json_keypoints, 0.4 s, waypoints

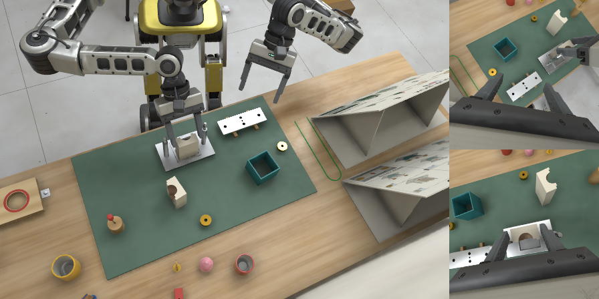R 488 -23 106, 51 16 -85, 29 -96 0, 64. L 409 170 185, 46 -25 -85, -48 -88 0, 84. Base. Camera 949 -64 959, -44 14 -89, 12 99 10
{"right": {"points": [426.8, -42.3, 208.1, 475.3, 16.6, 106.5, 499.9, -63.4, 106.3]}, "left": {"points": [352.9, 200.6, 286.4, 383.9, 124.4, 184.7, 433.5, 215.8, 184.5]}, "base": [0.0, 0.0, 0.000]}

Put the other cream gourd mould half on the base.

{"right": {"points": [428.6, -64.5, 278.1, 473.7, -2.8, 176.6, 502.9, -81.2, 176.4]}, "left": {"points": [420.7, 143.5, 267.4, 438.9, 61.6, 167.1, 503.9, 142.7, 166.5]}}
